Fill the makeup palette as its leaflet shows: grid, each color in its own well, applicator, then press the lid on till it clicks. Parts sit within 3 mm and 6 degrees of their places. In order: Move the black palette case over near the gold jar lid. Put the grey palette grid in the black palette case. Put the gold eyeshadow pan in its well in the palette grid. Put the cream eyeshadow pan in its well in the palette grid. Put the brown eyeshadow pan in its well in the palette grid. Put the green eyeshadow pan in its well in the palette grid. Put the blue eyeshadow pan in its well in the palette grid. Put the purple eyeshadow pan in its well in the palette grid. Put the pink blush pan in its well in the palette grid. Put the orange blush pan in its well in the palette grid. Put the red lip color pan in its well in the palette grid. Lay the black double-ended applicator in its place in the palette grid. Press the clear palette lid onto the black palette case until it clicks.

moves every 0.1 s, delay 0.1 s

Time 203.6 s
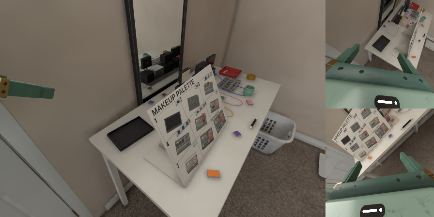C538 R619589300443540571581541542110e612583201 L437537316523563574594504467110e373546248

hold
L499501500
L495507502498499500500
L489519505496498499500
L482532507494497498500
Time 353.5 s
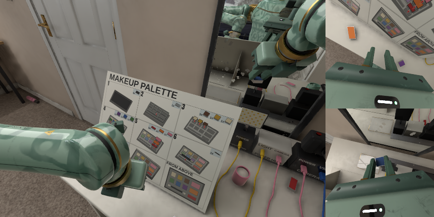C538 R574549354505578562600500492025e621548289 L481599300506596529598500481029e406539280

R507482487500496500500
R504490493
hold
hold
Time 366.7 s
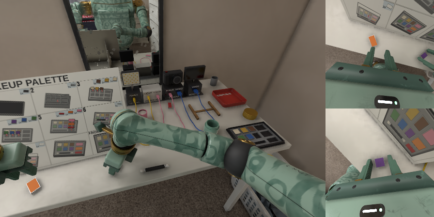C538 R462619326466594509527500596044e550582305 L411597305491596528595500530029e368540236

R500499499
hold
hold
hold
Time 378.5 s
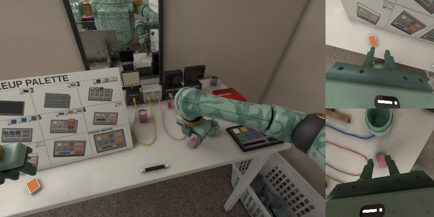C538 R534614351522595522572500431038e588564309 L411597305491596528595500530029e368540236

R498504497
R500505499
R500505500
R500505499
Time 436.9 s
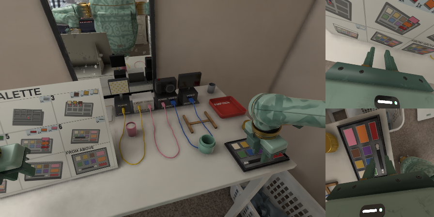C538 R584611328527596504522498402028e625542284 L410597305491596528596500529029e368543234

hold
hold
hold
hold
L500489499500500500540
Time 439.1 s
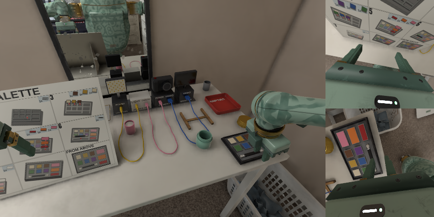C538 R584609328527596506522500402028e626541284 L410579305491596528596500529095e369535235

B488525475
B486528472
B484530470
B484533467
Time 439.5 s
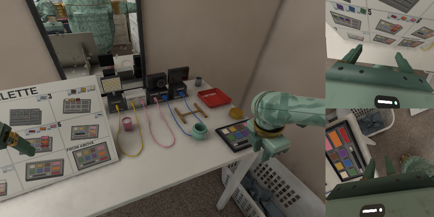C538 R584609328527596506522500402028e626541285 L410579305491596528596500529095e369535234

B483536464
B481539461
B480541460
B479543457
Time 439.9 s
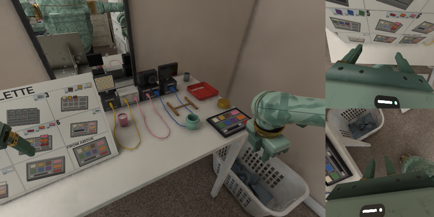C538 R584609328527596506522500402028e626541286 L410579305491596528596500529095e370535234

B478545455
B477547453
B477548453
B476550450
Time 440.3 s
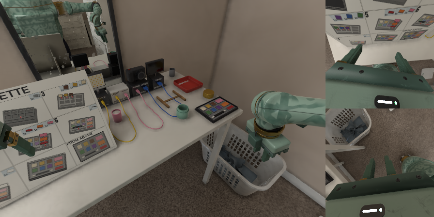C538 R584609328527596506522500402028e627541286 L410579305491596528596500529095e370535234

B476552449
B475553448
B475553447
B474555446
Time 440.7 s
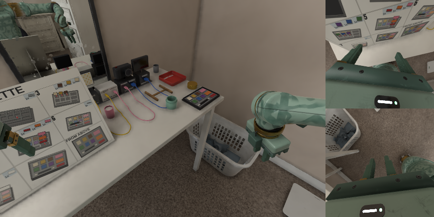C538 R584609328527596506522500402028e627541287 L410579305491596528596500529095e370535234

B474556446
B474555446
B474555445
B474555445
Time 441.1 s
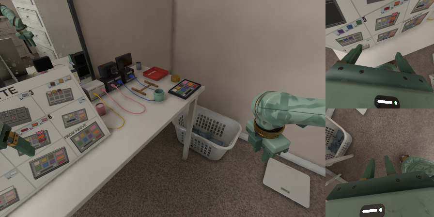C538 R584609328527596506522500402028e627541287 L410579305491596528596500529095e370535234

B474556445
B474555446
B475554446
B475553448
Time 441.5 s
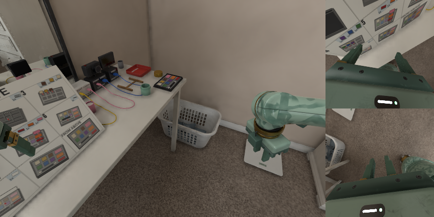C538 R584609328527596506522500402028e627541287 L410579305491596528596500529095e370535234

B475553448
B476551450
B477549451
B477548452
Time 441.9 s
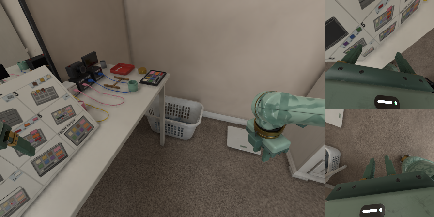C538 R584609328527596506522500402028e627541286 L410579305491596528596500529095e370535235

B478547454
B479544456
B479542458
B480540460
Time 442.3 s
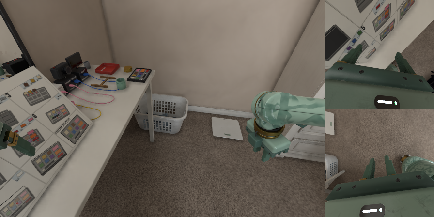C538 R584609328527596506522500402028e627541286 L410579305491596528596500529095e370535234

B482538463
B483535466
B484532468
B485529470
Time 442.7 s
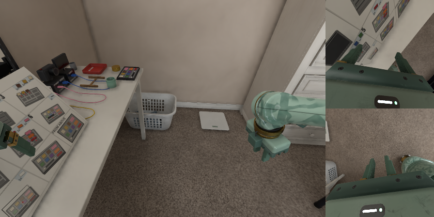C538 R584609328527596506522500402028e627541285 L410579305491596528596500529095e370535234

B487527473
B488524477
L500500500 B489520480
B491517482
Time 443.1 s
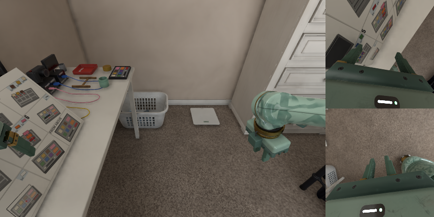C538 R584609328527596506522500402028e627541284 L410579305491596528596500529095e369535235

B493514485
B494511489
B496508492
B498505495
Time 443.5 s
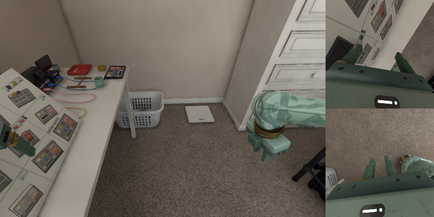C538 R584609328527596506522500402028e626541283 L410579305491596528596500529095e369535235

hold
hold
B499501499
B498503498
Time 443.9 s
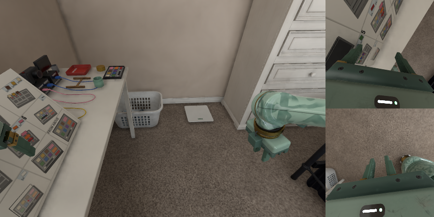C538 R584609328527596506522500402028e626541282 L410579305491596528596500529095e368535235

B498504497
B498504496
B498505495
B497506494
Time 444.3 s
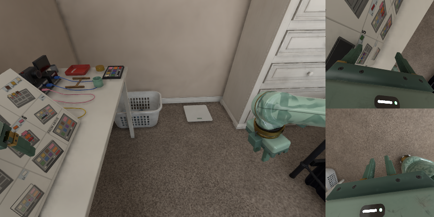C538 R584609328527596506522500402028e626541283 L410579305491596528596500529095e369535235

B497506493
B496507492
B496508492
B496508492
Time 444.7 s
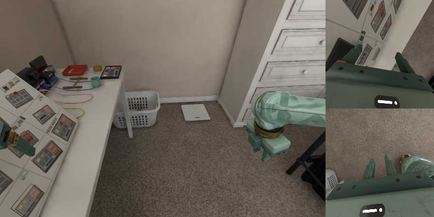C538 R584609328527596506522500402028e626541283 L410579305491596528596500529095e368535234

B495509491
B495509491
B495509491
B495510491
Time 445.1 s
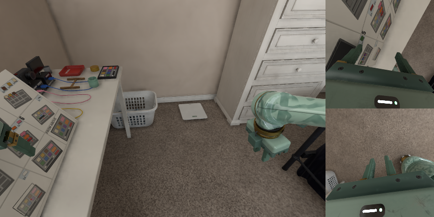C538 R584609328527596506522500402028e626541283 L410579305491596528596500529095e369535235

B495510490
B495510490
B495509490
B495509491
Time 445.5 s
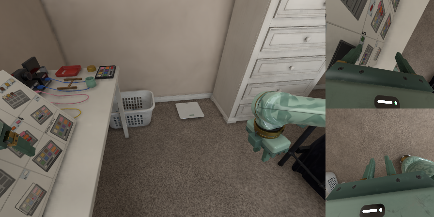C538 R584609328527596506522500402028e626541283 L410579305491596528596500529095e369535235

B495509491
B496509491
B496508492
B496508492
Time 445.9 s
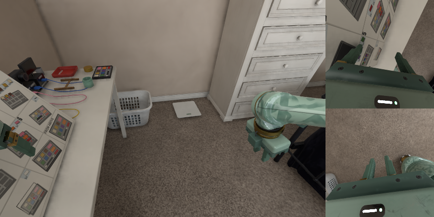C538 R584609328527596506522500402028e626541283 L410579305491596528596500529095e369535235

B496507493
B497506494
B497505495
B497505495
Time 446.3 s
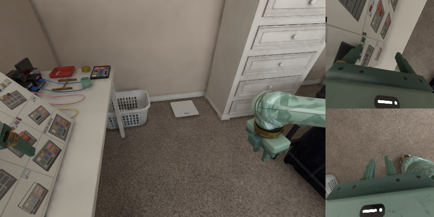C538 R584609328527596506522500402028e626541283 L410579305491596528596500529095e369535235

B498504496
B499503497
B499502498
hold
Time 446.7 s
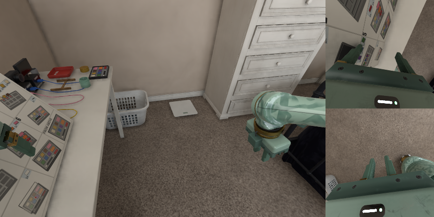C538 R584609328527596506522500402028e626541282 L410579305491596528596500529095e368535235

hold
B500501499
hold
hold
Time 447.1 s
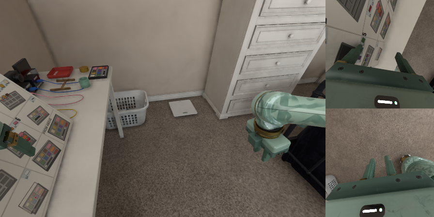C538 R584609328527596506522500402028e626541282 L410579305491596528596500529095e368535235

B499501499
B499502498
B499502498
B499502498
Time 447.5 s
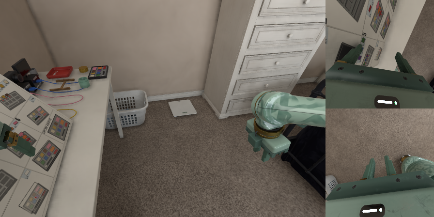C538 R584609328527596506522500402028e626541283 L410579305491596528596500529095e368535235

B498502497
B498503497
B499503497
B499503497
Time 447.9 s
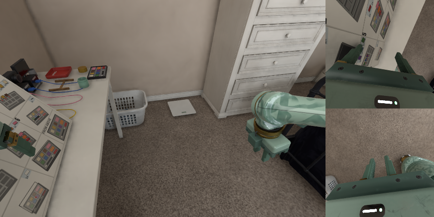C538 R584609328527596506522500402028e626541283 L410578305491596528596500529095e368535235

B498504497
B498504496
B498504496
B498504496
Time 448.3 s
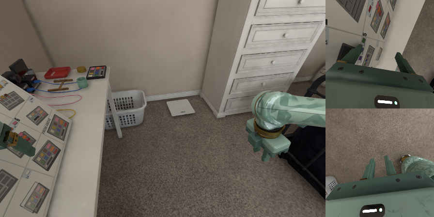C538 R584609328527596506522500402028e626541283 L410579305491596528596500529095e369535235

B497504495
B497504495
B498505496
B498505496
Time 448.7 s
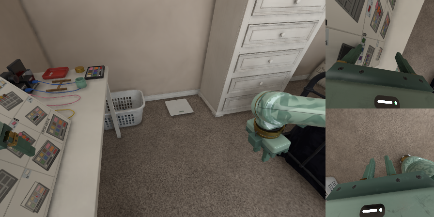C538 R584609328527596506522500402028e626541283 L410578305491596528596500529095e368535235

B497505495
B497505495
B498505495
B498505495
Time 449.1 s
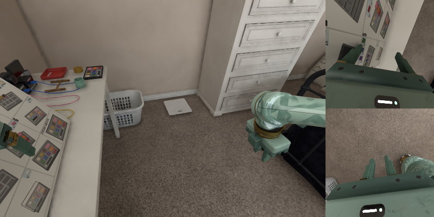C538 R584609328527596506522500402028e626541283 L410578305491596528596500529095e368535235

B497505495
B497505495
B498505495
B498504495
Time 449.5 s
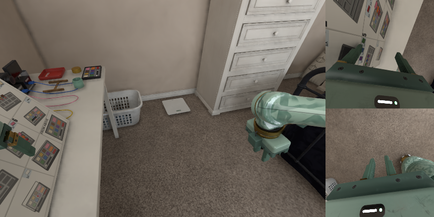C538 R584609328527596506522500402028e626541283 L410578305491596528596500529095e368535235

B497504495
B497505496
B498505496
B498504496
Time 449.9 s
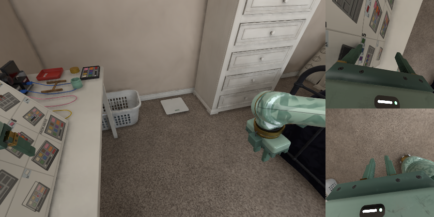C538 R584609328527596506522500402028e626541283 L410578305491596528596500529095e368535235

B498504496
B498504496
B498504496
B498503496
